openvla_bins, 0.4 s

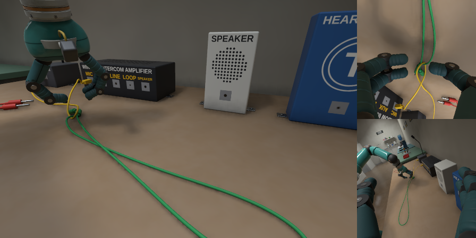R 345 -228 89, -83 -16 54, 55 -5 83, 126, tips 0 -75 146, 12 74 147, -12 74 147. L -207 -41 361, -7 78 62, -81 32 -49, 29, tips 0 26 129, 12 -20 131, -12 -20 131. Base. Head 23 24. Camera 171, 0 -91 -41

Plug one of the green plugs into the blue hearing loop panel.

128 128 128 128 128 128 255 128 128 128 128 128 128 128 128 128 122 140 130 101 103 116 43 128 125 126 128 130 127 128 131 127 128 128 128 128 128
